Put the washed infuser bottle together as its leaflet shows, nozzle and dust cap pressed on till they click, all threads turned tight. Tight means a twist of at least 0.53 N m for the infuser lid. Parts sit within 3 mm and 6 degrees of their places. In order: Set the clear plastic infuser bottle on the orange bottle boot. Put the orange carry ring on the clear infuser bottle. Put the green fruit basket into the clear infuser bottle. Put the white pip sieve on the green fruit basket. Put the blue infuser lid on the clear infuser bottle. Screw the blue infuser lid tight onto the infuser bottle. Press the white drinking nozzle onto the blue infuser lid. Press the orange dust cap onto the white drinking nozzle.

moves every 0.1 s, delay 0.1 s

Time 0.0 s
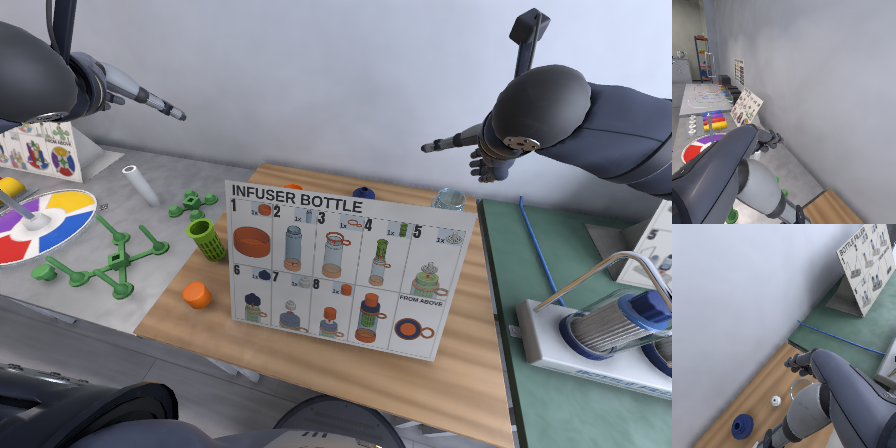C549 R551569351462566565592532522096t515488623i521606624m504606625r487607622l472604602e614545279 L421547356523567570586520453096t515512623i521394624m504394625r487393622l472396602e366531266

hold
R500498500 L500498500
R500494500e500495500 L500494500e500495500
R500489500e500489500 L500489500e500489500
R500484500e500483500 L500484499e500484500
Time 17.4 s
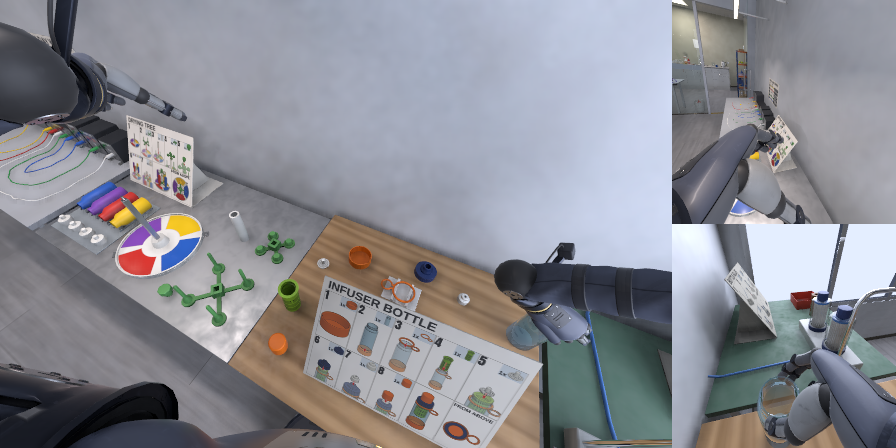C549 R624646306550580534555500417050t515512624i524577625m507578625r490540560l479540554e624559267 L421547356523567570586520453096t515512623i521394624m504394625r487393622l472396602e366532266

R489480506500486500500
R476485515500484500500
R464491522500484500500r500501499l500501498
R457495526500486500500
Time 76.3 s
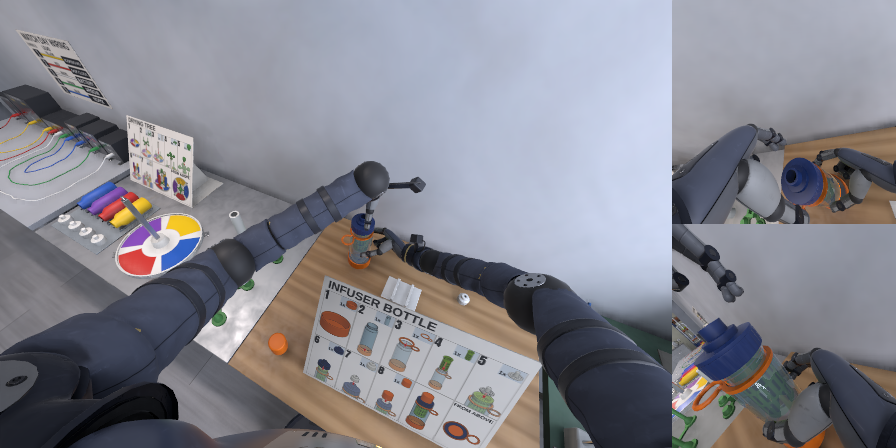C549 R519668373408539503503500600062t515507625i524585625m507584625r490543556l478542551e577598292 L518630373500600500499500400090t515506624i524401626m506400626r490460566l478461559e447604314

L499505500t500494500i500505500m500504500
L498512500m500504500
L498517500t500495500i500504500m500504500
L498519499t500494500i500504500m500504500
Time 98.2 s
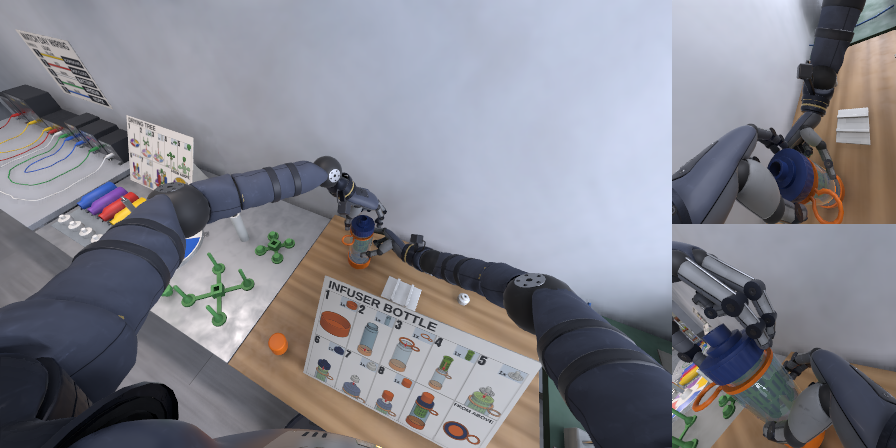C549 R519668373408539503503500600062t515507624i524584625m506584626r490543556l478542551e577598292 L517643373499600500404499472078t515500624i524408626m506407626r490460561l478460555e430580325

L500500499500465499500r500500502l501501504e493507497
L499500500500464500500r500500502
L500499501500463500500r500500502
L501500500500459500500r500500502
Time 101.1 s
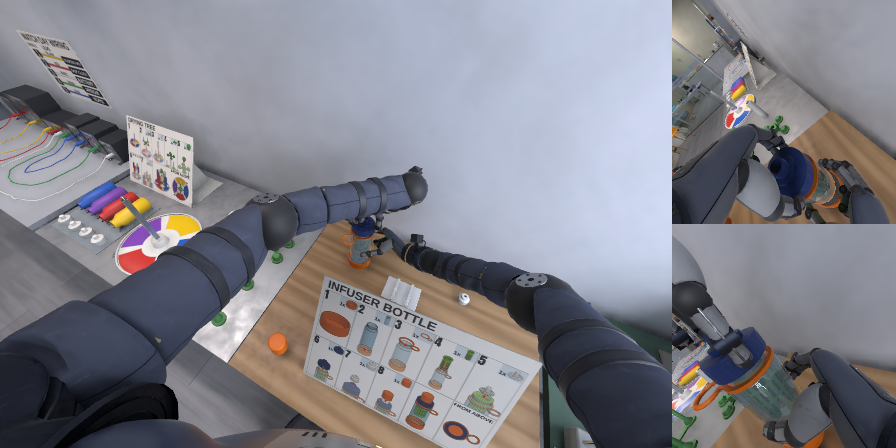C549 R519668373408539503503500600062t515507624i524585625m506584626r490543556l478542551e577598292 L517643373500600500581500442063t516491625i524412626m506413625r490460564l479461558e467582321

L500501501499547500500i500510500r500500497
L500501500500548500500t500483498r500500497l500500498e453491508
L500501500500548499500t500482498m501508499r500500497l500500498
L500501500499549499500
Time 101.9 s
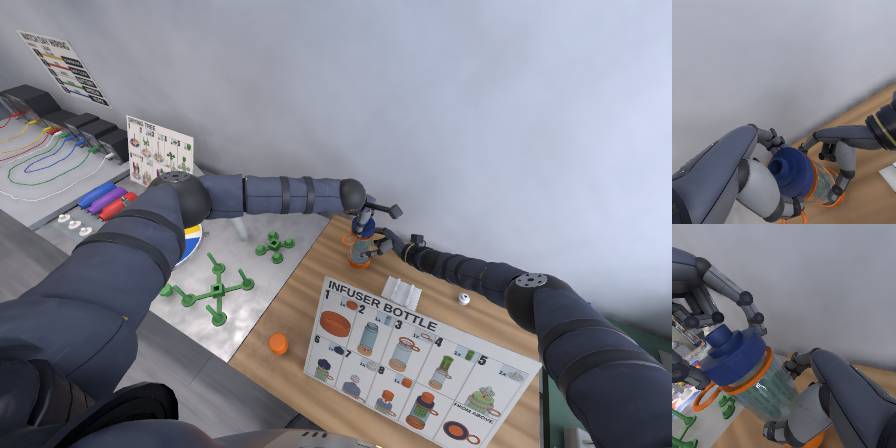C549 R520668373408539503503500600062t515507624i524584625m506584626r490543556l478542551e577598292 L517643373500600500453500412062t515491624i524414626m506414625r491460558l479460553e431575326

L501501501499533499500m500509499r499499499l500499499
L500501501500530499500
L499501501500530500500
L500501500500530500500r500498499l500499500
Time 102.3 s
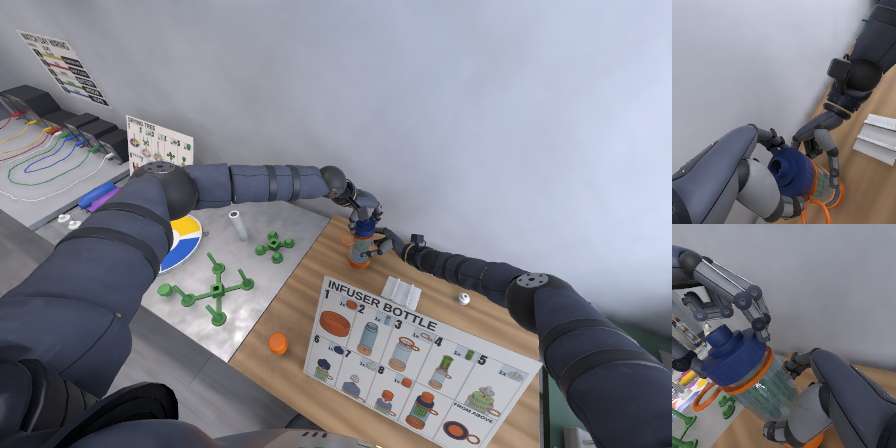C549 R519668373408539503503500600062t515507624i524584625m506584626r490543556l478542551e577598292 L517643373500600500414500449062t515491624i524414626m506414625r490459556l478459551e428571327

L501500500500530500500
L501500500500533500500e518523496
L501500500500539500500
L500500500500541500500
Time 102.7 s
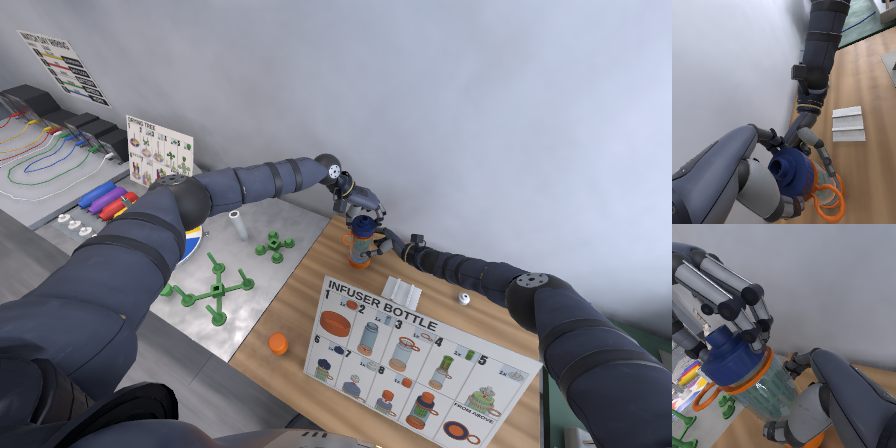C549 R519668373408539503503500600062t515507624i524584625m506584626r490543556l478542551e577598292 L517643373500600500400500493062t515491624i524414626m506414625r490457556l478458551e433579326

L501500500500538500500
L501500500500531500500
L501500499500517500500
hold
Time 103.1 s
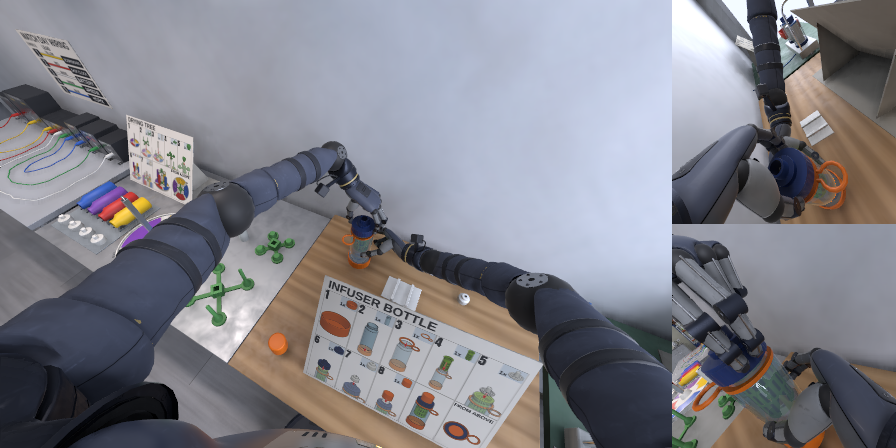C549 R519668373408539503503500600062t515507624i524584625m506584626r490543556l478542551e577598292 L517643373501600500411501546062t515492624i524414626m506415625r490457556l478458551e452580325

L499500500500501501500
hold
hold
L501500500500499501500t501488500i499505500m500505500
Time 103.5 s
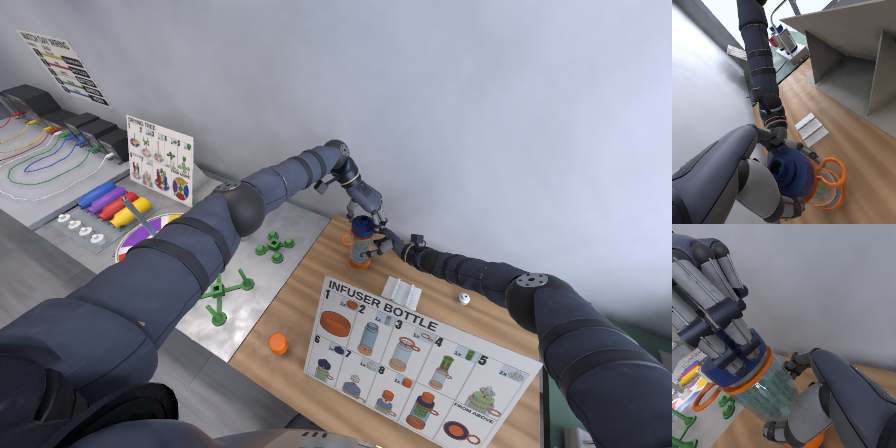C549 R520668373408539503503500600062t515507624i524584625m506584626r490543556l478542551e577598292 L517643373500600500413501550062t515492624i524414626m506415625r490457556l478458551e455579325

L501500500500497500500t500497500i500501500m500501500
L500500500500493500500t500501500i500499500m500499500
L499500501500487500500t500502500i500497500m500497500
L499500501500477500500t501503500i500496500m500496500
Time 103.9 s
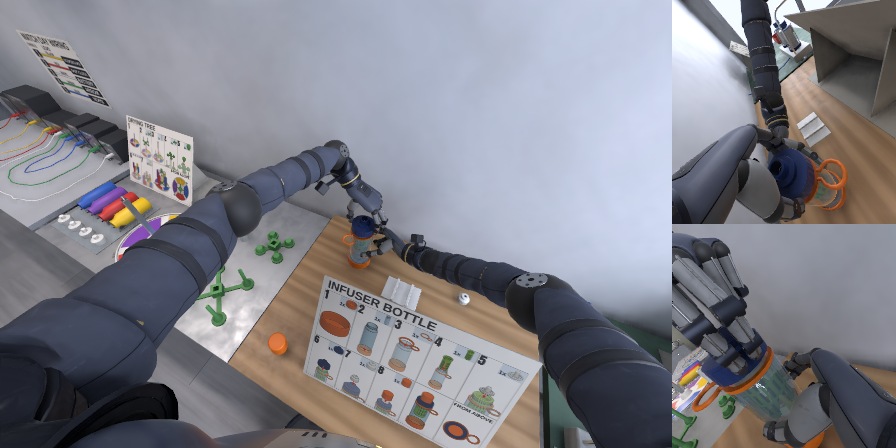C549 R519668373408539503503500600062t515507624i524584625m506584626r490543556l478542551e577598292 L517643373500600500411500545065t515494624i524414626m506414626r490457556l478458551e452580325

L499500500500468500500t501505500i500494500m500494500r500501501l500500501e455501500
L499500499500464500500t501506500m500495500r500502504l501502503
L499500499501464500500t500503500l501503504
Rt503544490 L500499500501464500500r500501507l500501504
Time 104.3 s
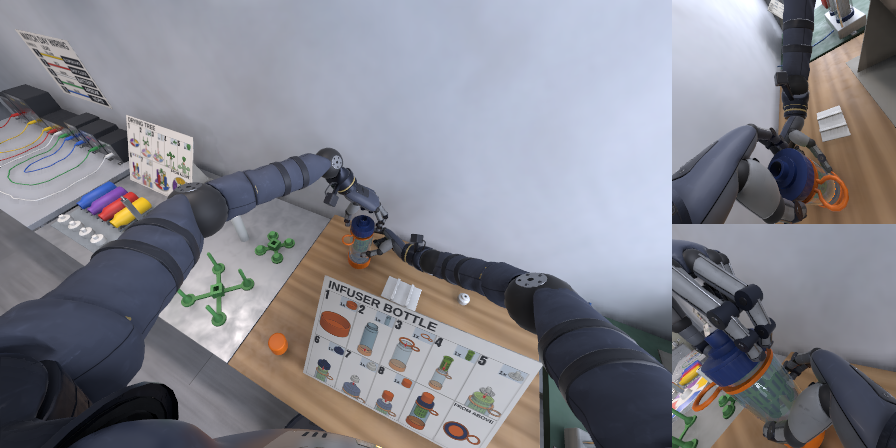C549 R519668373408539503503500600062t515507624i524584625m506584626r490543556l478542551e577598292 L517643373499600499400499503076t515499624i524408626m506408626r490458557l478459552e436580325

L501499500500465499500r500501505l500501502e483492500
L501500500500466499500r500500504l500500502e488502497
L500500500500466500500r500500502
L500500500500465500500r500500502l500500502
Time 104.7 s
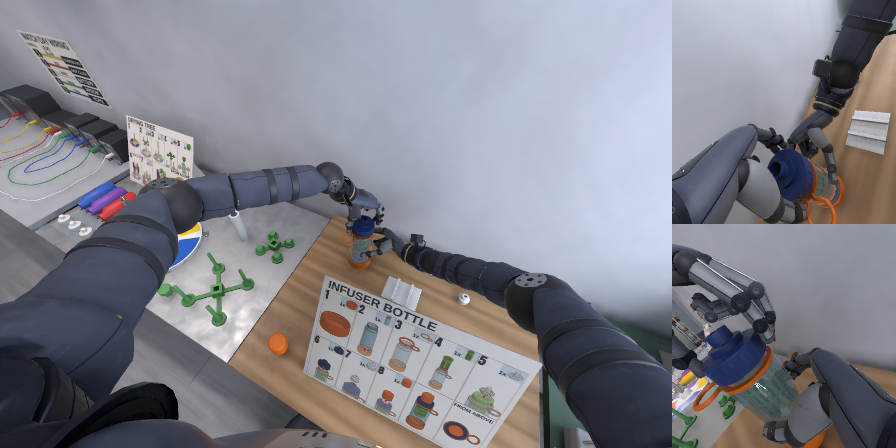C549 R519668373408539503503500600062t515507624i524585625m506584626r490543556l478542551e577598292 L517643373499600500412499452078t515500624i524407626m506407626r490460564l478461556e427578325

L501500500500463500500
L501500500500459500500l500500502
L500500501501454500500r500500501
L501500501501451500500l501500501e533511500
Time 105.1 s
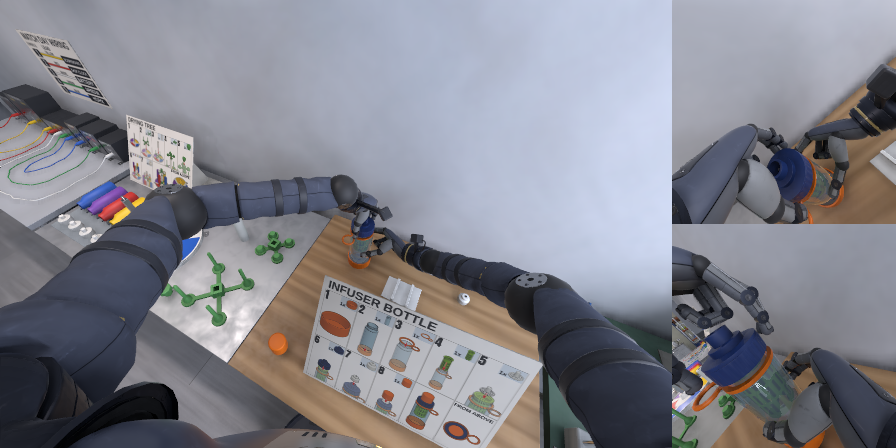C549 R519668373408539503503500600062t515507624i524584625m506584626r490543556l478542551e577598292 L517643372500600499452499413078t515500624i524407626m506407626r490460565l478461558e430581324

L501500501500449501500
L500500500500449501500
L500501499500449501500e550506494
L500500500500449501500
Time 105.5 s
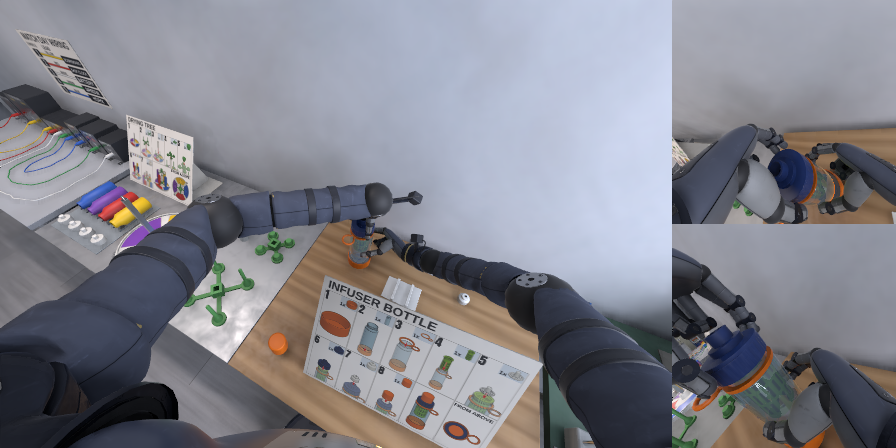C549 R519668373408539503503500600062t515507624i524584625m506584626r490543556l478542551e577598292 L517643373501600500525500403078t515500624i524407626m506407626r490460566l479461559e446586323

L500501499499449501500e556496490
L500502498499455501500e553486492
L500500499499464501500e544481492
L499499500500477501500
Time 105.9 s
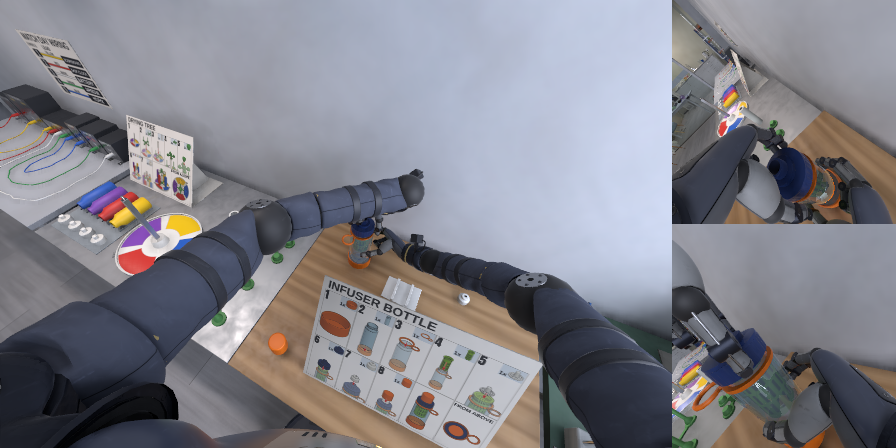C549 R519668373408539503503500600062t515507624i524584625m506584626r490543556l478542551e577598292 L517644373500600500583500445078t515500624i524407626m506407626r490460566l479461559e468584320

L499499499500490500500
hold
hold
hold
